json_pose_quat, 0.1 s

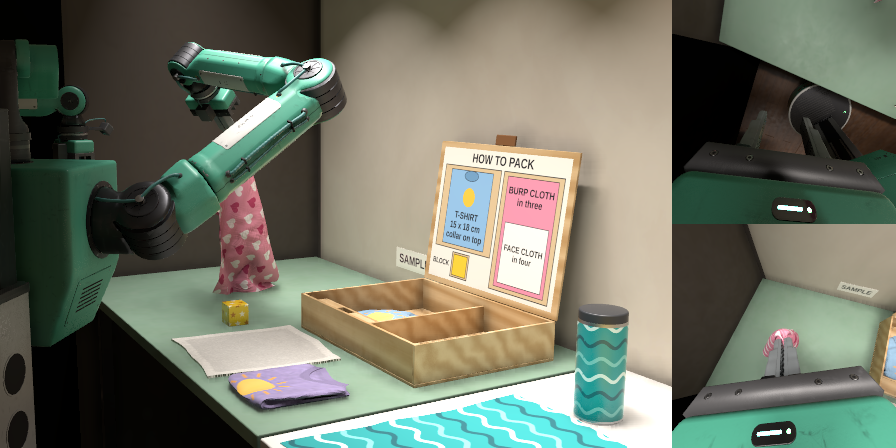R 600 -251 394, 62 -27 -74, -39 -92 1, 2. L 501 91 258, 0 0 -100, -65 -76 0, 50. Base. Camera -1345 -789 493, 98 15 -15, 15 -99 0
{"right": {"position": [0.600, -0.251, 0.394], "rotation": [0.076, 0.915, -0.183, 0.353], "gripper": 0.002}, "left": {"position": [0.501, 0.091, 0.258], "rotation": [0.000, 0.939, -0.343, -0.002], "gripper": 0.050}, "base": [0.000, 0.000, 0.000]}

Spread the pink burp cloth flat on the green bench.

{"right": {"position": [0.583, -0.244, 0.428], "rotation": [0.068, 0.916, -0.158, 0.363], "gripper": 0.000}, "base": [0.000, 0.000, 0.001]}
